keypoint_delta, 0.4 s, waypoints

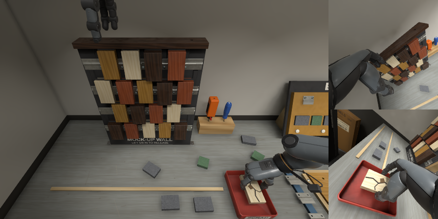R 337 611 271, 0 100 -5, -99 1 13, 33, tips 17 12 124, 26 78 125, 6 45 64, -14 43 56. L -132 82 374, -1 100 1, -1 1 -100, 75, tips 17 -1 123, 28 -92 125, 6 -93 125, -17 -92 121. Base. Head 0 40. Camera 677, 0 64 77, 100 0 0

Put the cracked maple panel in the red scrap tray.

R500535499485500503516500499t503521497i499480496m500500500r500500500 L500500502501499494501499503t500501500i500501500m500500500r500500500 B500500500
